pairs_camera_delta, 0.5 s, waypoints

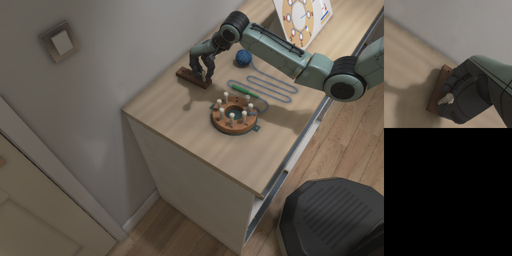R 45 -206 1026, 9 61 78, -72 -51 48, 21, tips 20 36 149, 31 77 150, 8 74 150, -13 48 80. Base. Camera 1539, -9 -61 -79

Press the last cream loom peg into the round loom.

position x=+0 y=+0 z=+0 rotation rx=+0.0 ry=+0.0 rz=+0.0 grip=-16 thumb thumb_x=+0 thumb_y=+8 thumb_z=+0 index index_x=+0 index_y=-8 index_z=+0 middle middle_x=+0 middle_y=-10 middle_z=+0 ring ring_x=+0 ring_y=+0 ring_z=-1
